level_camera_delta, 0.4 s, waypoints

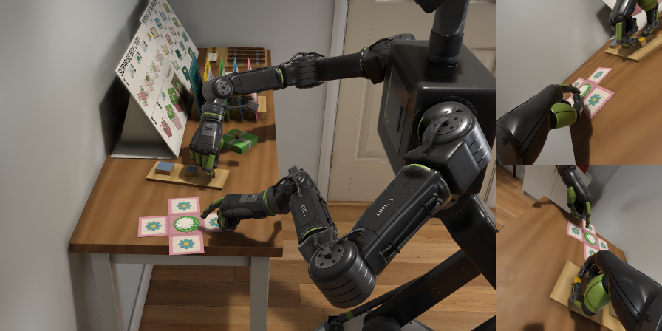R -83 802 1276, -2 100 -4, -22 -4 -98, 3, tips 18 33 107, 18 58 108, 6 44 67, -10 40 59, -21 39 54. L -36 812 1043, -34 94 8, 92 35 -20, 0, tips 33 -78 95, 29 -109 122, 5 -40 64, -10 -38 58, -22 -37 55. Base. Camera 1626, 1 52 85, 100 -2 0

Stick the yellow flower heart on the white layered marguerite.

R500491500500500500498t500505498i501493496m500501496r500501497l500501498 L500500500500500501500t500499499i500501500m500500500r500500500l501500500 B500500500
